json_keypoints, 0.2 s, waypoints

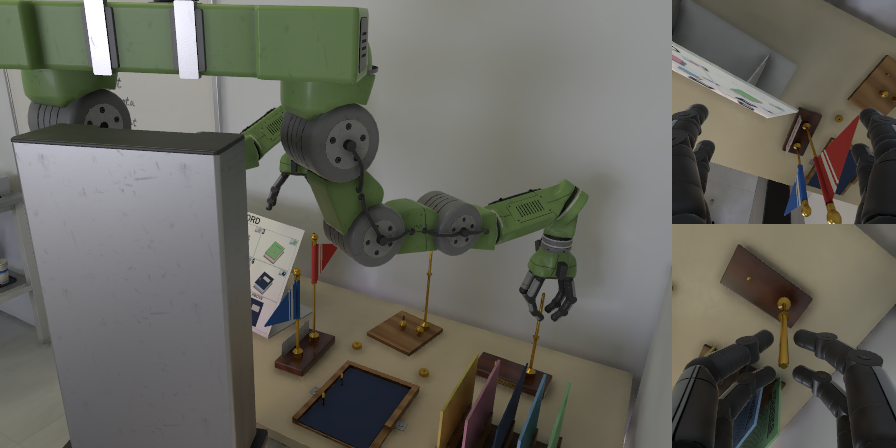R 422 -624 210, -1 0 -100, 21 -98 0, 17, tips 19 -16 147, 18 16 147, -18 15 146, -18 -16 146. L 636 -19 333, 0 0 -100, 0 -100 0, 126, tips 18 74 147, 18 -74 147, -18 -74 147, -18 74 147. Base. Camera -690 -344 815, 92 15 -36, 17 -98 2
{"right": {"points": [422.9, -623.7, 329.6, 418.2, -605.8, 209.7, 425.9, -641.5, 209.6], "thumb": [18.6, -16.1, 147.0], "index": [18.4, 16.5, 146.9], "middle": [-18.4, 15.4, 146.1], "ring": [-18.4, -15.8, 146.2]}, "left": {"points": [636.1, -19.2, 452.8, 635.9, -92.1, 332.8, 635.9, 54.0, 332.9], "thumb": [18.4, 74.0, 146.6], "index": [18.4, -74.1, 146.5], "middle": [-18.4, -74.1, 146.5], "ring": [-18.4, 74.1, 146.5]}, "base": [0.0, 0.0, 0.000]}

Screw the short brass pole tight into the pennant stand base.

{"right": {"points": [427.7, -631.2, 330.3, 414.7, -617.3, 210.3, 438.9, -645.6, 210.2], "thumb": [18.8, -16.0, 147.1], "index": [18.4, 15.9, 146.8], "middle": [-18.4, 15.5, 146.1], "ring": [-18.4, -16.0, 146.2]}, "left": {"points": [635.9, -19.2, 452.8, 635.8, -92.2, 332.7, 635.8, 53.9, 332.8]}, "base": [0.0, 0.2, 0.000]}
